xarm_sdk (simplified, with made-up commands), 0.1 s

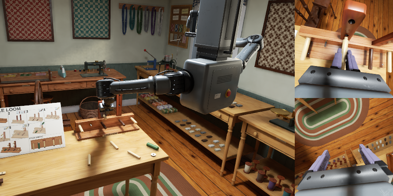R 383 -508 430, 14 5 -99, 91 -41 10, 94. L 643 302 162, 56 -12 -82, -21 -98 0, 17. Base. Camera -722 1050 836, 72 -61 -33, -63 -78 6
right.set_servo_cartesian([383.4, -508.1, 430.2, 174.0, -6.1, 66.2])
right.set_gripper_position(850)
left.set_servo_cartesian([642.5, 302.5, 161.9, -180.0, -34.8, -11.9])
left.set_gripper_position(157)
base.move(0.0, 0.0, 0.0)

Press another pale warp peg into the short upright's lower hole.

right.set_servo_cartesian([383.2, -507.9, 430.0, 174.0, -6.1, 66.2])
left.set_servo_cartesian([641.9, 302.9, 161.8, -180.0, -34.9, -11.9])
left.set_gripper_position(3)
